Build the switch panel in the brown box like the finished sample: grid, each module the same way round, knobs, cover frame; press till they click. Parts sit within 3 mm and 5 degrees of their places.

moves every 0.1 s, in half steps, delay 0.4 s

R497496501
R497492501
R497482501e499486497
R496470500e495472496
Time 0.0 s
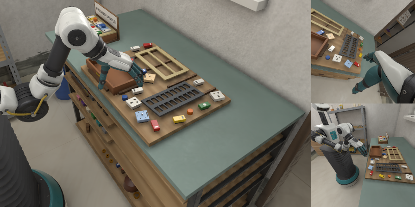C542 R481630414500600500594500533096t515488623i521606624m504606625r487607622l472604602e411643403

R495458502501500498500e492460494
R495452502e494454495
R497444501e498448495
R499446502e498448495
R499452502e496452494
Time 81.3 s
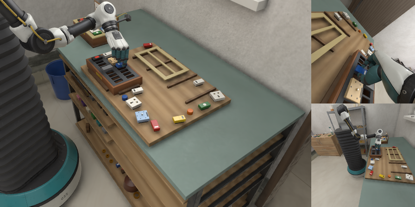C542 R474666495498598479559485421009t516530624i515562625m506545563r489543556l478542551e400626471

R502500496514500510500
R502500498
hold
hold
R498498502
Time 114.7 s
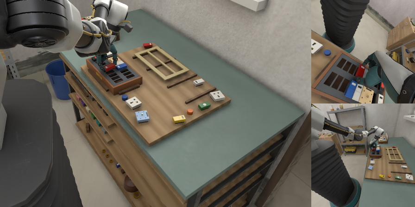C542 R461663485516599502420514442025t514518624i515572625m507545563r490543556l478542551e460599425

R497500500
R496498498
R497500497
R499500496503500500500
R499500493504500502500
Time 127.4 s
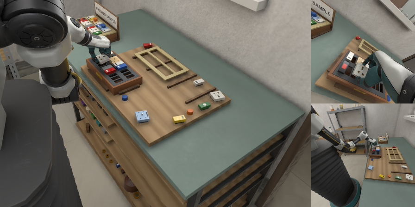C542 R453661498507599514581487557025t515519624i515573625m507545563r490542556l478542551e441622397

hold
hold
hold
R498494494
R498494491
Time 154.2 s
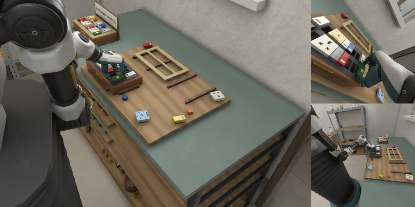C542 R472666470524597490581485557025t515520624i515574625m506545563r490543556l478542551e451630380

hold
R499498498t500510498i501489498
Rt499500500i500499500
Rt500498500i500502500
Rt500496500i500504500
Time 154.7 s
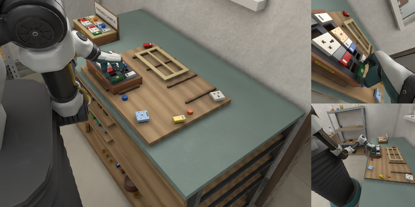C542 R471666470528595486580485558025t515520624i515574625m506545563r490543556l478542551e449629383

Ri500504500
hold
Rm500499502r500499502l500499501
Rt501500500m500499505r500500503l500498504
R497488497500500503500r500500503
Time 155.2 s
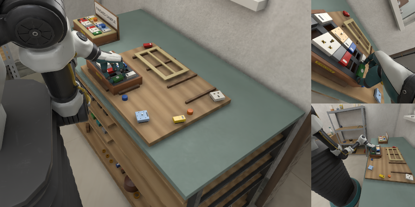C542 R471666470527595486580485558030t514516624i514577626m506545563r490543556l478542551e449629383

R493472495501500504500r500500502l501499502
R489470491501500510500m500500504r500498503l501499502
R483482486500502516500i501500500m500500505r500499504l501499504
R480494483500502518500m500500505r500499505
R479496481501502520500r500500504
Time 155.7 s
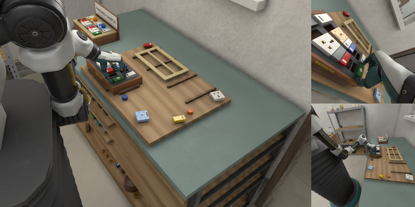C542 R471665470526595486581487558032t515515624i514579626m506544568r490542559l478540554e449629383

R483502486500500516500l500500502
R491510492m500500501
R496518495r500500501
R499520498
R497520497
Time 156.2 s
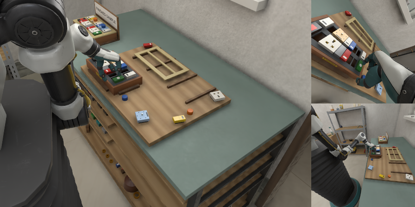C542 R466662467511598486582498557031t515515624i515579626m506544573r490541565l479539558e450629381

hold
R499518496
hold
hold
R500494494497496503500t500497500i501505501
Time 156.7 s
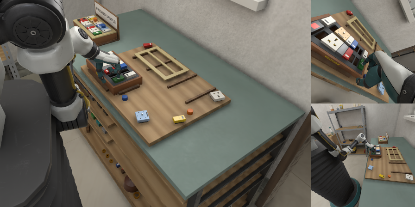C542 R465665466511599487582498557031t515515624i514579625m506544574r490541566l478539559e450630380

R505474488497488503500
R519466482487474506500i501504500
R528474474471462509500i500501500
R537484469458456512500i499499500
R541490465451454513500i499499500
R541494465455452515500
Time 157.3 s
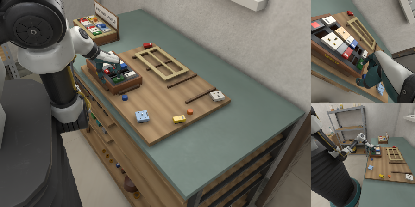C542 R466663465511599487580499560035t515513624i515582626m506544574r490541566l478539559e451630378

R538494465462450517500
R534496463466448518500
R531498463471450519500
R531498463476452521500
R531498466477452522500
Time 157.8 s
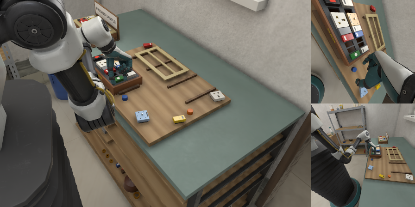C542 R477659456512590457549532581036t515512624i515582626m506544574r490541566l478539559e469628380

R530498467478450524500
R528498468481450524500
R527498467482450525500
R525498468484448527500
R525498468486446530500
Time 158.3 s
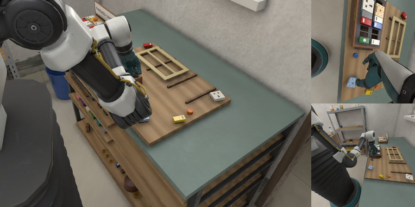C542 R487659445522579442500559581036t515512624i515582626m506544574r490541566l478539559e493620378

R524498469489448533500
R521496469490450535500
R516496473493452535500
R515496477497454534500
R512498480500456534500
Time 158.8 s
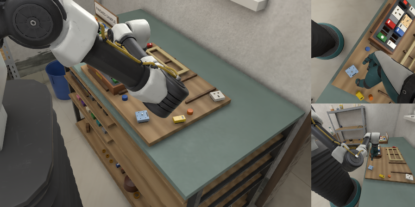C542 R495659437533575443450565557036t515512624i515582626m506544574r490541566l478539559e514605375

R507498481500460534500
R506500482501462536500
R498502486506466535500
R495504488508468538500
R492506491511472538500
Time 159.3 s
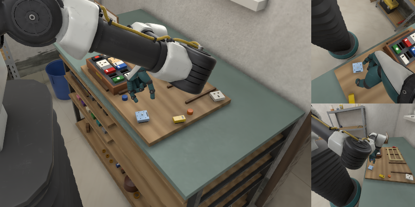C542 R500659430532583454413545522036t515512624i515582626m506544574r490541566l478539559e526587376

R489508493511474535500
R492512494506472526500
R495516494502474514500
R497518497500484506500
R499520498
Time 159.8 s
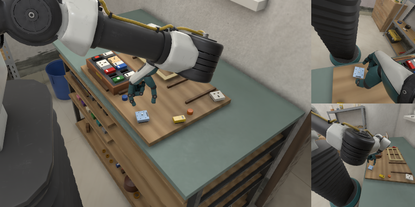C542 R499661427514593467401512493036t515512624i515582626m506544574r490541566l478539559e529581376

R499520498499498498500
R497516497
R496510498
R500504500
hold
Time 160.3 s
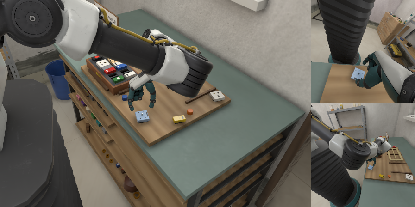C542 R498666426506596472403499476036t515512624i515582626m506544574r490541566l478539559e524591376

R497498500
R497498500
hold
hold
hold
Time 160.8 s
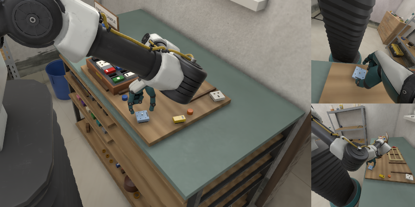C542 R498669426507595471403500475036t515512624i515582626m506544574r490541566l478539559e521595375

R498510501
R500522503
R500524503
R498520501
R497514500
R497508500
R499502498
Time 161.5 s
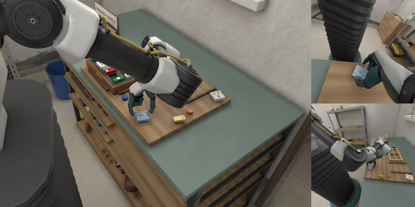C542 R498673426507595471403500475036t515512624i515582626m506544574r490541566l478539559e519598376

hold
hold
hold
Rt500505500i500495500
hold
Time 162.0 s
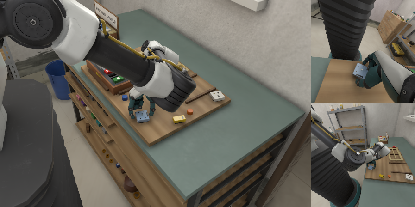C542 R498676426507595471403500475036t515512624i515582626m506544574r490541566l478539559e516602376

Ri500495500
Rt500504500i500494500
Rt500504500i500494500
Ri500494500
Rt500504500i501494499
Rt501512498i502487497m500500497r500500498l501501498
Rt501520496i502481495r500500497
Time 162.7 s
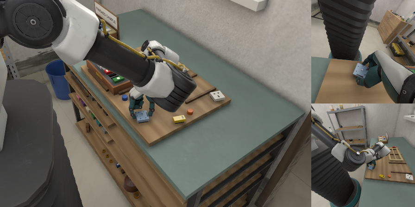C542 R498676426507595471403500475028t515517624i515576626m506544574r490541566l478539559e516602376

Rt501521495i502481495m500500497l501500497
R497484500t501522495i502480495m500500497r500500497l501500497
R497462500m500500497r500500497
R500444500500508497500m500500497r500500497l500500498
R502434499499520493500m500500497r500500497l500500498
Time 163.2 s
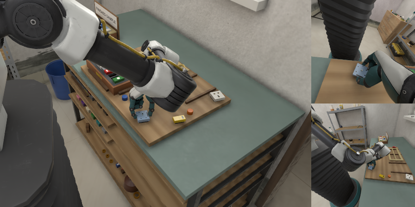C542 R498676426507595471403500475025t515518624i515572625m506544571r490541564l479540558e516602376

R500438500494528484500
R501452502490532472500m500500497r500501497l500501498
R501466504488532468500
R499474511488532468500
R497480518491536468500m500501498r499501498l500501499
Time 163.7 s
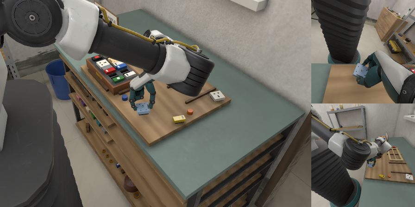C542 R499664426509595470401504485025t515518624i514572625m506544567r490540560l479539554e525590375

R492486525493540470500
R490490529497542471500
R489494533498546470500
R486496536500548472500
R481498540502550472500
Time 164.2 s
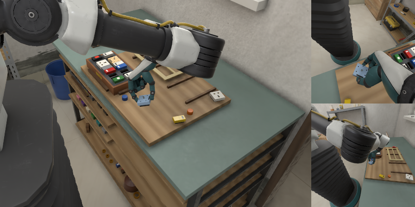C542 R500657429524586456407533514025t515518624i514572625m506544564r490542557l479541552e529579377

R482498544504554471500
R480498548505558472500
R479498552509562474500
R477498556512566474500
R475496560516568476500
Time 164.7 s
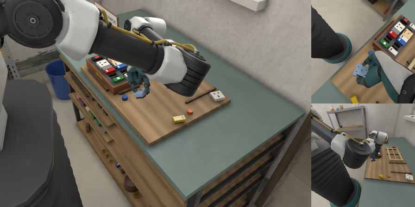C542 R496656438523580444433554551025t515518624i514572625m506545563r490542556l478541551e523591378

R475496563520570478500
R475496566523572481500
R473496567525572484500
R474496569531572487500
R476496568533572490500
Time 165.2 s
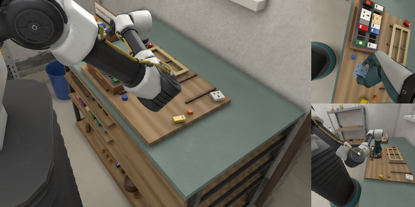C542 R490656454506583444488556582025t515518624i514572625m506545563r490542556l478541551e508608382

R478498563536566493500
R481500558540558498500
R485502547538550499500
R488502539528542500500
R489506530518532500500
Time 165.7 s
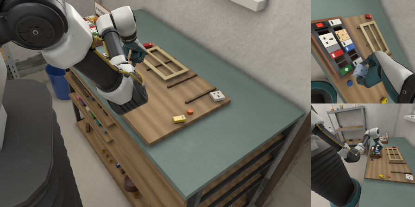C542 R483656473485595471551532579025t515518624i514572625m506545563r490542556l478541551e488619388

R491508518508522501500
R495512507502512499500
R498512501
R499512498
R500508497
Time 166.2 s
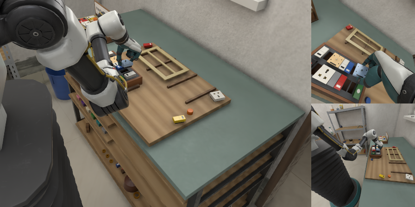C542 R479657486480598503580514559025t515518624i514572625m506545563r490542556l478541551e475623390

R499504498
R497500497
R497498497
hold
hold
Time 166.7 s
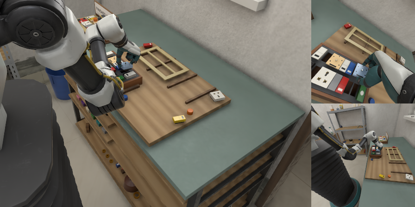C542 R479661487481598504582514556025t515518624i514572625m506545563r490542556l478541551e472624391

hold
R500504500
R500510500498500501500
R497508500
R497500503
R496498501503502500500
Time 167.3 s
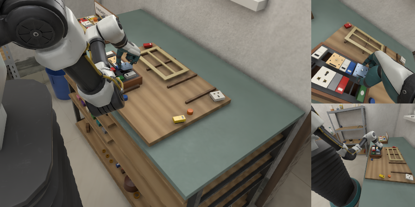C542 R479662486481598504582514556025t515518624i514572625m506545563r490542556l478541551e472624390

R497498500504500502500
R499502496508500506500
R502506496512500508500
R502508496511500507500
R502506496507500505500
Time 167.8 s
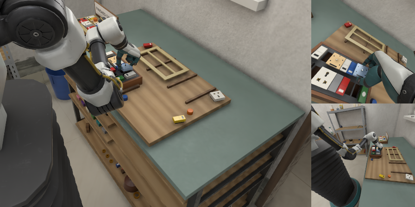C542 R479664487480598504582514556025t514518624i514573625m506545563r490542556l478541551e472624391

R502502496507500505500
R502502496508500506500
hold
hold
hold
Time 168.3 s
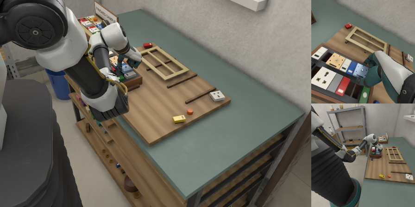C542 R479666487474596511581515557025t514518624i514572625m506545563r490542556l478541551e475625386

Rt501511498i501490498
Rt501500500i500499500
Rt500498500i500502500
Rt500496500i500504500
hold
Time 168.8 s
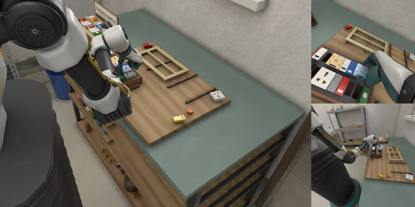C542 R480666486472595514580515557025t514518624i514573625m506545563r490542556l478541551e478625384

hold
Rt501500500i500502500m500499505r500498503l500499503
Rt500501500i501502500m500500506r500498506
R500488500500500497500i501501500m500500506r500499505l501497504
R503470503500500494500m500500506r500500503l501499505
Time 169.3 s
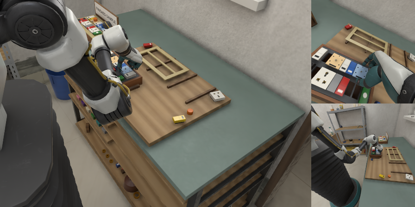C542 R480666486472595514580515557032t515514624i514577625m506545563r490542556l478541551e478625384

R508464506499500490500m500499505r500500502
R513478510500502484500r500500502
R516494513499502480500m500500502r500500502l500500502
R517498514499502480500r500500502
R515500511500500484500r500500502
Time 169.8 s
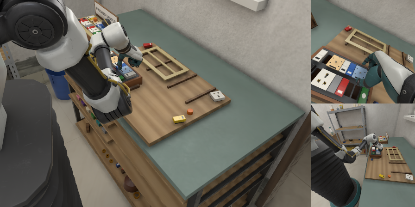C542 R480662487475596515581513557031t515515624i515579625m506544571r490540562l479539557e478625385

R507506505501500492500r500500502
R502516499
R499522498
R499524496
hold
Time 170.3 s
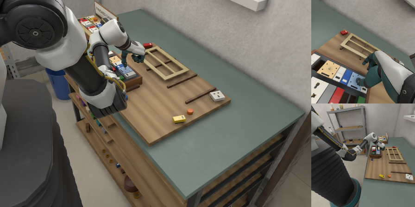C542 R486662491490599514582501557031t515515624i515579625m506544574r490540565l478539560e474624389

Rt501501501
Rt500501501
hold
R500508494499498498500t500498501i500503500
R505486488499492498500
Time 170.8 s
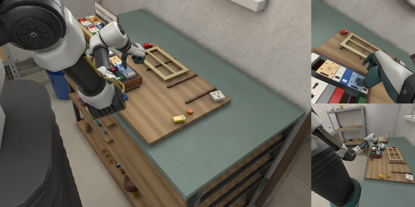C542 R486663490489598515582501557032t515514624i515579625m506544574r490540566l478539560e474624389

R515472474492482496500
R528472458476468494500t498498500
R534482445461460494500t499500499
R539488438449458493500
R541494434448456494500
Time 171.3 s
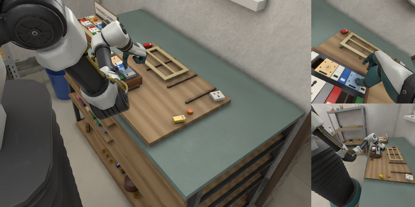C542 R487662489488599512580502560035t516512625i515581625m506544574r490540566l478539560e476624388

R543496433450450500500
R544498428454444505500
R547498426457442508500
R547498426459442514500
R544498428462442517500
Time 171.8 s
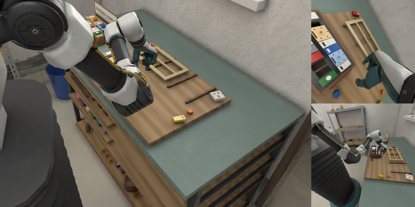C542 R498659472497595470553527581035t515512624i515581625m506544574r490540566l478539560e491618386

R543498433467442520500
R539500441471446522500
R537498445475448523500
R534498447479450525500
R532496452484452527500
